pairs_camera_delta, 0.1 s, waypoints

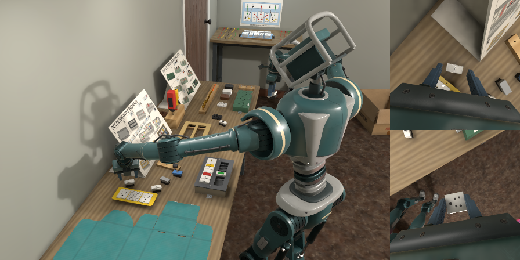R 433 -214 1905, -1 84 54, 47 -47 74, 44. L -305 212 1533, -6 62 79, 97 -15 19, 59. Base. Camera 1047, -2 -85 -53

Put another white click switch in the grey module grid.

R: position x=+0 y=+0 z=+1 grip=-13 | L: position x=+0 y=+10 z=+7 rotation rx=+0.5 ry=+1.0 rz=+0.7 | base forward=+0 left=+0 turn_left=+0.0
